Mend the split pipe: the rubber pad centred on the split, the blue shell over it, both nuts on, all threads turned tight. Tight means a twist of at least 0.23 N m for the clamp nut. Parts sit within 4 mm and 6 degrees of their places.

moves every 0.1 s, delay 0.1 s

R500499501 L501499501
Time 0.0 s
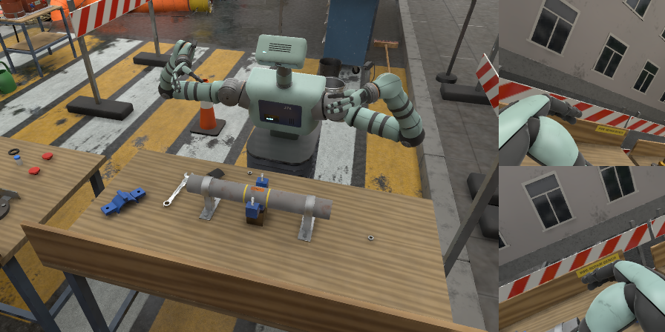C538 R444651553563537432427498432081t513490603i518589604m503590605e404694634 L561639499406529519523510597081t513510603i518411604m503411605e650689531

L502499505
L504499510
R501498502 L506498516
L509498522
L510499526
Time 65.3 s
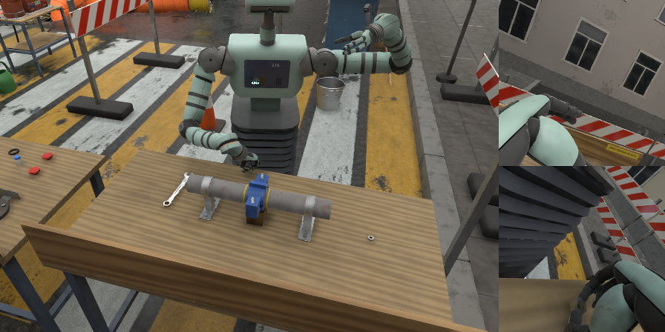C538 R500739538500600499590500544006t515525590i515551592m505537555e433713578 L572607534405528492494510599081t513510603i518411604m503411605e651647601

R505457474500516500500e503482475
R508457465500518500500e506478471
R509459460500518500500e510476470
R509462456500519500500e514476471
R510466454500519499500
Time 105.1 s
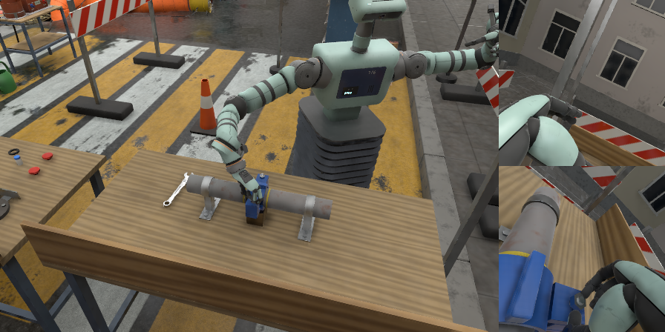C538 R500708459500600500570500429010t515524590i515556592m505536562e486672546 L681607530409528469470510595081t513510603i518411604m503411605e741647613

R516498507500500500500
R512498518
R504498518
R490497509t503502499
R485498496t501500500
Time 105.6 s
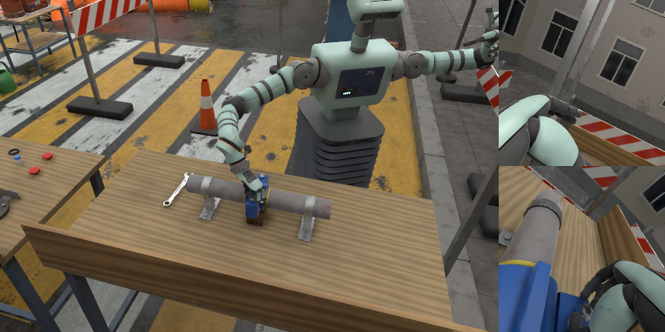C538 R503709461500600500570500429011t514523591i515555592m505536562e484671549 L679607530409529469471510595081t513510603i518411604m503411605e741647613

R488500485
R498500485t499500500
R512499494
R516498506
R512498518
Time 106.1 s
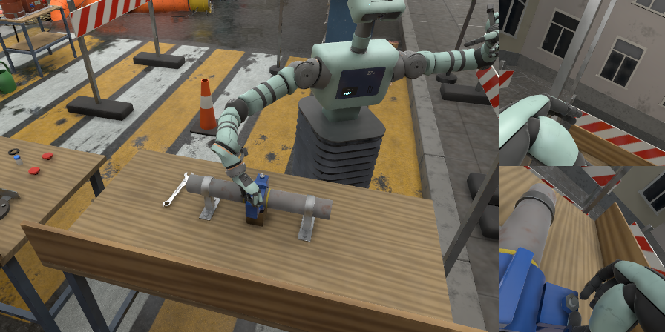C538 R501709457500600500570500429011t513522591i515555592m505536562e487672544 L680607529409529469471510595081t513510603i518411604m503411605e741647613

R503498518t506503499
R490497509
R485498496t501501500
R488500484
R498500484
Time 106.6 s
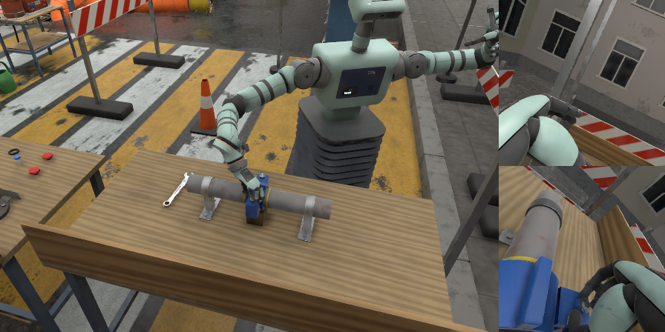C538 R501708461500600500570500429011t515524590i515558593m505536562e484671548 L681607530409528469470510595081t513510603i518411604m503411605e741647613

R512499494
R516498507
R512498518
R503498518
R490497509t504502499
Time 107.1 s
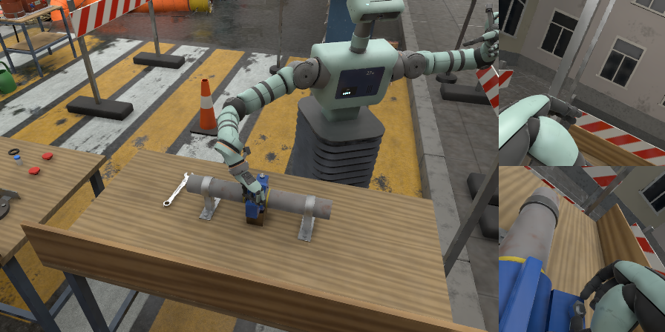C538 R503709460500600500570500429011t512522591i515555592m505536562e484671547 L679607529409529469471510595081t513510603i518411604m503411605e741647613

R485498496t501501499
R488500484
R498500484t499500500
R512499494
R516498507
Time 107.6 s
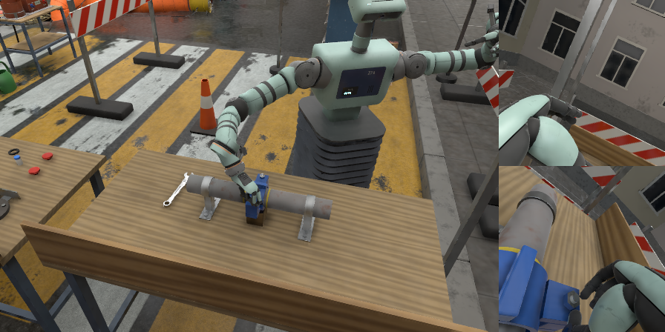C538 R500709457500600500570500429009t515524590i515555592m505536562e487672544 L680607529409529469471510595081t513510603i518411604m503411605e741647613

R512498518
R503498519t506502499
R490497509t504503499
R485498496t501501500
R488499484
